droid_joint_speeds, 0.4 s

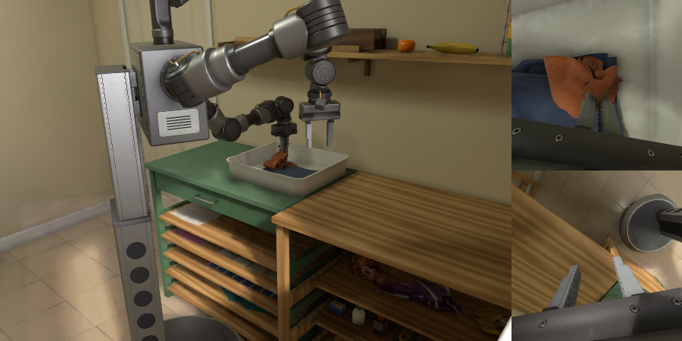R joints 121 43 -117 127 -73 15 93, 432 -290 332, 0 0 -100, -98 22 0, 48. L joints 36 7 18 70 -18 -107 -88, 608 395 98, 0 0 -100, 100 6 0, 7. Torso joints 848. Base. Camera -150 -1420 704, 30 89 -34, 94 -33 -4

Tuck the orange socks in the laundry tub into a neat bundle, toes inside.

[0.00, 0.00, 0.00, 0.00, 0.00, 0.00, 0.00, 0.56, 0.16, 0.06, -0.09, -0.37, 0.03, 0.10, 0.03, 0.93, 0.000, 0.000, 0.000, 0.000]
